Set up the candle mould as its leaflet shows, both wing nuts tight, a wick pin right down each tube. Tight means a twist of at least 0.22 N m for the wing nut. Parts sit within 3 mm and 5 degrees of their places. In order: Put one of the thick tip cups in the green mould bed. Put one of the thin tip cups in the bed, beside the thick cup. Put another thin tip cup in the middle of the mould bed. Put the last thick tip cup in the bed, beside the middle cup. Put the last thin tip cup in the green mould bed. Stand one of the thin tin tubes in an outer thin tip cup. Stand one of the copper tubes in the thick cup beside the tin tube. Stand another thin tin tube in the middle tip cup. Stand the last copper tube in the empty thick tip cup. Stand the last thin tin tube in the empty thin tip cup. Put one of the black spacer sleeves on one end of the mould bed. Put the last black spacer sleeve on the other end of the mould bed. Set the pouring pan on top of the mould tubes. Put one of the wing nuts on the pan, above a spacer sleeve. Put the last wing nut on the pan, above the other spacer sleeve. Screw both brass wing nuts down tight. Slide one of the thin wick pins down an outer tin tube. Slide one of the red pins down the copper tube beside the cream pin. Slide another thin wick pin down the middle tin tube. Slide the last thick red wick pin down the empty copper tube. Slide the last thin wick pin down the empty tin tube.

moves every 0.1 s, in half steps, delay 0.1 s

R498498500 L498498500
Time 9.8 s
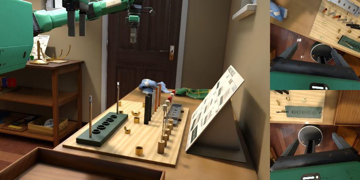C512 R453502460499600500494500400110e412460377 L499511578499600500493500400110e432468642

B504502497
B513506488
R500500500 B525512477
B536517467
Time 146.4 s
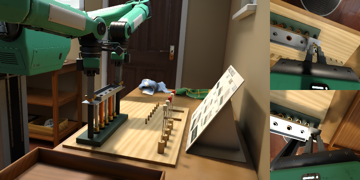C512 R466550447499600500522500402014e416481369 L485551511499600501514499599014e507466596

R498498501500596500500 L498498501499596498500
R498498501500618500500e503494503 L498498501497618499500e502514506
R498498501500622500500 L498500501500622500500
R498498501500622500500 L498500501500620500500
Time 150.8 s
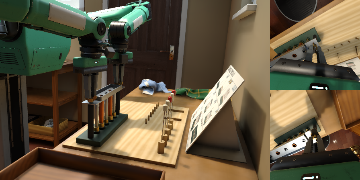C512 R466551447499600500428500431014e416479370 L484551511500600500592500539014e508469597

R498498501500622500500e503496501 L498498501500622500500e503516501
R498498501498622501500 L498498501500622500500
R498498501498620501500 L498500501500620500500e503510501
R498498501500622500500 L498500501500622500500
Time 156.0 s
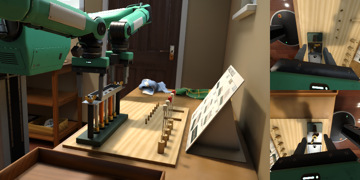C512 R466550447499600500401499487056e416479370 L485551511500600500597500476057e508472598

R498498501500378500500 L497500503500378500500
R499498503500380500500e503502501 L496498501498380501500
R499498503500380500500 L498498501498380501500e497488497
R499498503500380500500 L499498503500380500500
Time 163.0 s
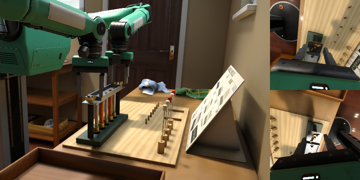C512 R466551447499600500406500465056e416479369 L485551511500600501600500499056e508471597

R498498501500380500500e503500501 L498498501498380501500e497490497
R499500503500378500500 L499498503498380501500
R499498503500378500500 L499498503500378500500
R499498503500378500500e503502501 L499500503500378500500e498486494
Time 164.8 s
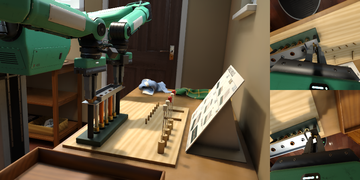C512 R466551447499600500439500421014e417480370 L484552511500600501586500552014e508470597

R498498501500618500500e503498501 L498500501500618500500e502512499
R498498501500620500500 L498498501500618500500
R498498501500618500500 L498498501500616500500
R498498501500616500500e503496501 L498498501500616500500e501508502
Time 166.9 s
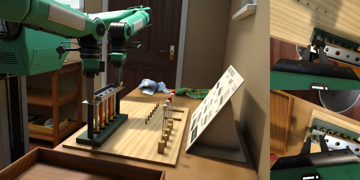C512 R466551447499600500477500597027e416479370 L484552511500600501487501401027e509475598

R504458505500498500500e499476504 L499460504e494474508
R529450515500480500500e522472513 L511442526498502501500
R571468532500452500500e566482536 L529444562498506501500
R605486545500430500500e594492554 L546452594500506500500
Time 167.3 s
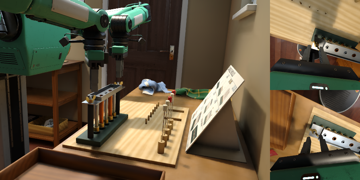C512 R473544449499600500462499592027e422474373 L487542517500600500485500401027e506470607

R621494552500422500500 L555458608500506500500
R620498551500422500500 L553460606500508500500
R617498547499422498500 L550460603502508499500e446506604
R617502547501420497500 L550460605502506499500e441508597
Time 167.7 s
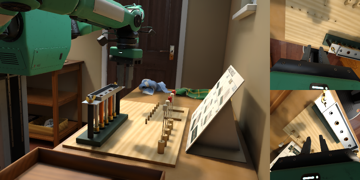C512 R499543460498600500417499556027e443475387 L499533539500600500479500402027e495471632

R617504547501422497500 L552462605502506499500e441512589
R619506547499422498500 L555466606502508499500e441516578
R619508547499422498500 L555470606502508499500e442518570
R602512542501430497500 L546478594502506499500
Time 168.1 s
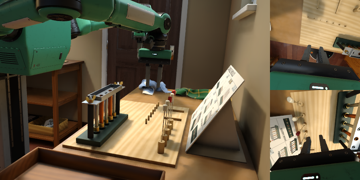C512 R525545471498600500400498502027e459479405 L511526562500600500474500403027e482474650

R577514530501448497500 L534486571502504499500
R545512514501468496500 L519494542
R518506502499486498500 L507496514
R501500497499496498500
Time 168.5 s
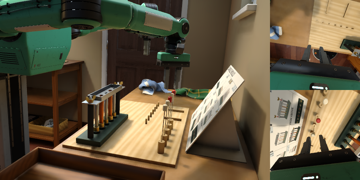C512 R536547476499600500403499476027e465483415 L517525572500600500472500404027e476477656

L497498497500500500500
hold
hold
hold
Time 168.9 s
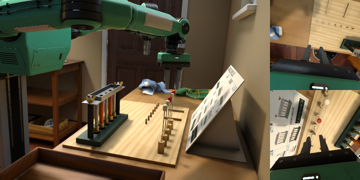C512 R536547476499600500403499475027e465483415 L517525572499600500472500404027e476477656

hold
R496498495 L496496495
R496498495 L495496493
hold
hold
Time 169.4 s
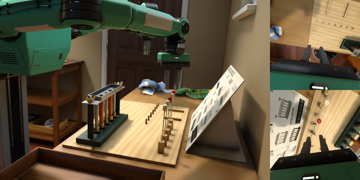C512 R536547475499600500403499475027e465483414 L517525572500600500472500404027e476477656

hold
R499518498
R499536496
R499540496
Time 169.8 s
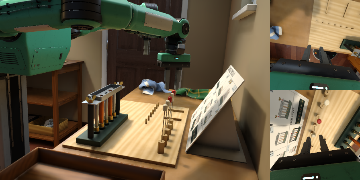C512 R536550475499600500403499475027e465485414 L516525572500600500472500404027e476477656

R499528498
R498516501
R496506499
R496502499
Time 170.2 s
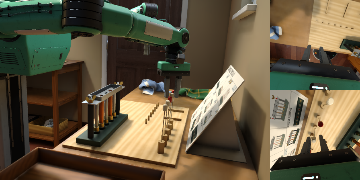C512 R536555475499600500403499475027e466487414 L517525572499600500472500404027e476477656

hold
R497498499500500500473
hold
R497498499
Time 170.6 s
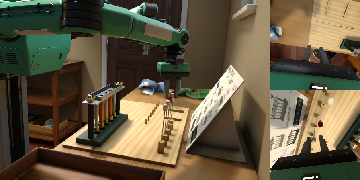C512 R536556475499600500403499475013e466487414 L517525572499600500472500404027e476477656

hold
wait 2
R497482499
R498464501
R497434499
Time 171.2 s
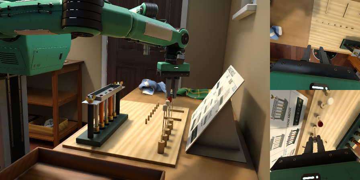C512 R536554475499600500403499475013e466486414 L517525572499600500472500404027e476477656

R492412501
R472406510500494500500
R448412521500486500500e485452488
R425418529500480500500e482450485
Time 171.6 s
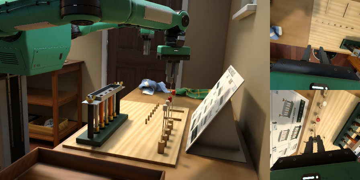C512 R533536477500600500404500472013e463476413 L517525572499600500472500404027e476477656

R411424536501476502500
R402432541501472502500
R400440542501472502500
R395446544501472502500
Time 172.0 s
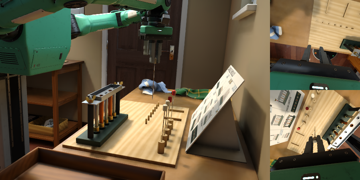C512 R514521485500600500411500455013e458467409 L516525572499600500472500404027e476477656

R395452544501472502500
R393462545501470502500e490472501
R397474545501472502500e496478506
R417498536501478502500e502494506
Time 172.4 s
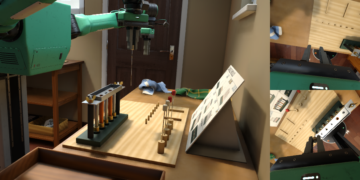C512 R493512494500600500422499437013e456461408 L516525572499600500472500404027e477477656

R444516522501484502500e506506504
R474516509 L499498498
R490506501
hold
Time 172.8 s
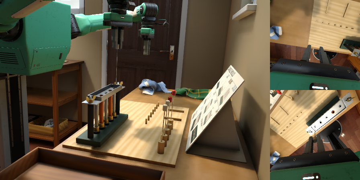C512 R483514498499600500428499430013e457461409 L517525572499600500472500404027e477477655

hold
hold
hold
R492506507499500498500
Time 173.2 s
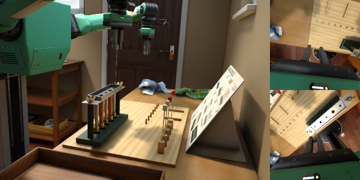C512 R483514498499600500428499430013e457461409 L517525572500600500472500404027e477477656

R486514514
R487516511
R492514503
R497514497
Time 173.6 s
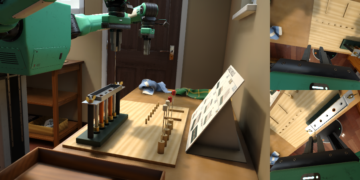C512 R481517501499600499428499430013e458462410 L517525572499600500472500404027e477477656

R497518497
R497530499
R497546499
R497568499
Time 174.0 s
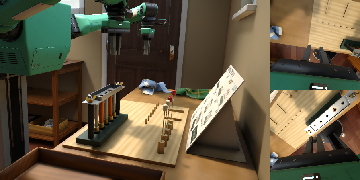C512 R481522500499600500428499430013e459466410 L517525572500600500472500404027e477477656

R497584499e513542500
R497588499e513546500
R497578499e511542500
R496562499
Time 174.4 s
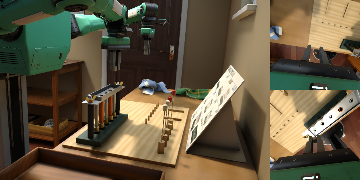C512 R481540500499600500428499430013e462475410 L517525572499600500472500404027e477477656

R497544499
R497528499
R497518499
R497508499
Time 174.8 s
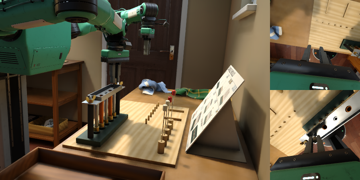C512 R481549500499600500428499430013e463479410 L517525572499600500472500404027e477477656

hold
hold
R497500499500500500511
hold
